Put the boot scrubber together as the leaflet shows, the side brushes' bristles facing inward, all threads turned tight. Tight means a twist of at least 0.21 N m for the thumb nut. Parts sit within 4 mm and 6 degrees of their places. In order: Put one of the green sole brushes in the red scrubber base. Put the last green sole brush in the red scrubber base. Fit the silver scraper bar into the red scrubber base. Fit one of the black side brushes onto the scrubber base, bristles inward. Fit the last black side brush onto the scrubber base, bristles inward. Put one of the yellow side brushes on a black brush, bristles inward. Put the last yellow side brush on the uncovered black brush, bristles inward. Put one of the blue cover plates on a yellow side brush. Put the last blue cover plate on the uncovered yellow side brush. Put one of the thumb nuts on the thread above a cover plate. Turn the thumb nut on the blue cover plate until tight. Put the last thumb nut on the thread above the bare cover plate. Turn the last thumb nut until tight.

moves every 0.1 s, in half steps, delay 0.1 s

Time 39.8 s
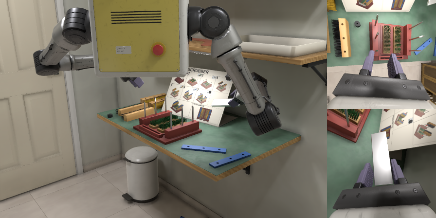C518 R578619630458563565536445576045e586604520 L469603655557580517546487412036e371563608

R414476506532476497500 L574480477487532508500
R416476506532478497500 L572480478487532510500
R414476506532478497500 L572480478487532510500
R414476506532478497500 L572480480487532510500
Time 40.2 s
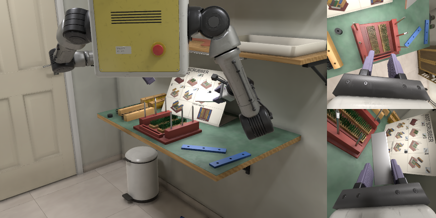C518 R560613631448549570521428566045e580607519 L484598650553585495525479405036e385562618

R414476504532478497500 L572478478488532512500
R415474502532478497500 L572478478490532512500
R420476503530478498500 L568480480490532512500
R424478503528480498500 L564482483492530511500
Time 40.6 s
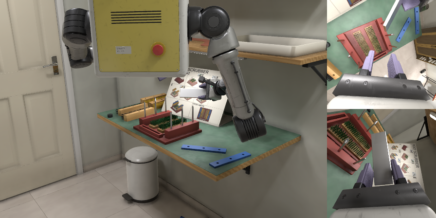C518 R541608632438534571510414550045e574609519 L499594646543587476504472404036e404559627

R440482503524484499500 L551484487493522509500
R456488500516488502500 L537488489495516507500
R476494499508492501500 L519494493
L508498497500504502500
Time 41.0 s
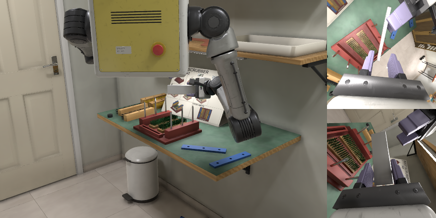C518 R528605632429522567504407535045e570610522 L510591643531588465489466407036e419556631

L500500500
L500500500500500500500
hold
L504514497500498500500
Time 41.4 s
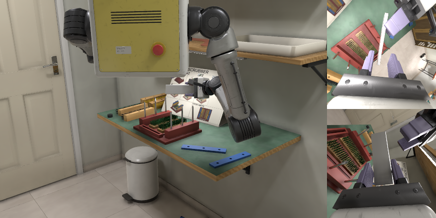C518 R527604632429522567503406534045e570610522 L511590642530588464488466407036e421555632

L509528493
L512536486498498498500
R500500500502500502500 L512536486
L510536488500498500500
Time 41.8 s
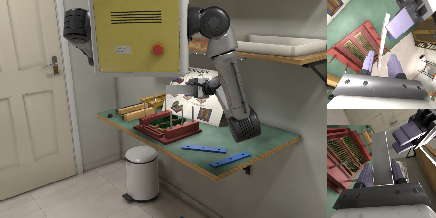C518 R527604632429522567503406534045e571610522 L513596640531588463489465407036e422558631

L510532488
L508528489
R500498500 L508524489
L507516493
